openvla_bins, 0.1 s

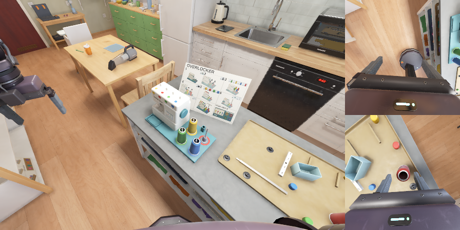R 684 360 485, 24 57 78, 33 71 -62, 62. L -422 -1 446, 1 69 72, 92 -28 26, 110. Base. Head -6 48. Camera 731, 0 -66 -75

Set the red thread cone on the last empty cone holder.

128 134 134 128 128 128 143 128 128 128 128 128 128 255 128 128 128 128 128
